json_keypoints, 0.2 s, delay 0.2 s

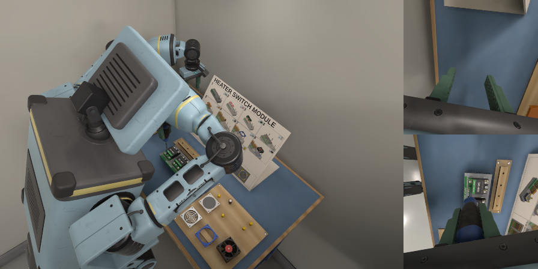R 331 63 199, 3 -3 -100, 91 40 1, 29. L 600 317 124, 0 0 -100, -100 1 0, 51. Base. Camera 79 -553 973, 36 53 -76, 85 -53 4
{"right": {"points": [327.7, 66.7, 319.0, 308.6, 52.9, 198.8, 353.3, 72.7, 199.4]}, "left": {"points": [599.6, 317.2, 244.5, 564.8, 317.0, 124.3, 635.3, 316.7, 124.6]}, "base": [0.0, 0.0, 0.000]}

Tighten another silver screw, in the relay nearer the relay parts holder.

{"right": {"points": [329.7, 67.8, 316.0, 318.6, 69.1, 196.1, 335.6, 58.5, 196.1]}, "left": {"points": [599.7, 317.5, 245.7, 565.1, 317.2, 125.5, 635.6, 316.8, 125.9]}, "base": [0.1, -0.1, 0.000]}
